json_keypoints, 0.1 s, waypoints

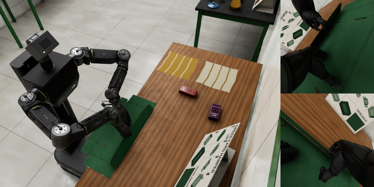R 521 -28 860, -22 1 -97, 97 -5 -22, 30, tips 13 7 93, 14 63 94, 5 37 63, -8 34 56, -18 33 51. L 439 75 817, -4 2 -100, -90 43 5, 81, tips 13 11 103, 18 -89 104, 3 -90 106, -11 -90 102, -24 -88 86. Base. Camera 1017 -612 2075, -34 56 -75, 89 45 -7
{"right": {"points": [547.8, -29.9, 977.1, 496.7, -27.1, 865.7, 545.5, -29.6, 854.5], "thumb": [13.0, 7.2, 92.8], "index": [13.8, 63.1, 93.9], "middle": [4.8, 36.7, 62.9], "ring": [-8.4, 33.7, 55.6], "little": [-18.0, 32.8, 50.5]}, "left": {"points": [443.5, 72.7, 937.1, 393.3, 96.7, 819.5, 483.9, 53.3, 815.0], "thumb": [13.1, 10.6, 103.2], "index": [17.7, -89.3, 104.1], "middle": [3.4, -89.8, 105.6], "ring": [-10.5, -90.1, 102.1], "little": [-23.6, -87.9, 85.7]}, "base": [0.0, 0.0, 0.000]}

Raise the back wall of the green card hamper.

{"right": {"points": [564.4, -29.8, 982.9, 513.5, -26.9, 871.5, 561.0, -29.3, 860.5], "thumb": [13.0, 7.1, 92.8], "index": [14.1, 61.0, 93.8], "middle": [4.8, 36.8, 62.9], "ring": [-8.3, 33.8, 55.5], "little": [-18.0, 32.8, 50.1]}, "left": {"points": [445.9, 71.6, 931.5, 393.2, 96.3, 815.2, 483.7, 52.8, 808.5], "thumb": [13.1, 10.7, 103.6], "index": [17.7, -89.0, 104.3], "middle": [3.3, -94.8, 105.0]}, "base": [0.1, 0.0, 0.000]}
